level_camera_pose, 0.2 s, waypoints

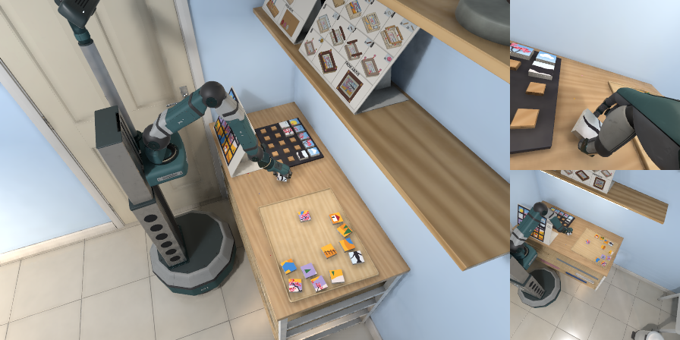R 70 1192 975, 7 97 22, 95 0 -30, 29, tips 15 17 124, 15 78 125, 7 43 67. Base. Camera 1227, -4 76 65, 100 6 0
R518798494507597522595500470029t500500500i500500500m500500500 B500500500

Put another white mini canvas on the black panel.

R520790496507598521596500471015t500506499i500495499
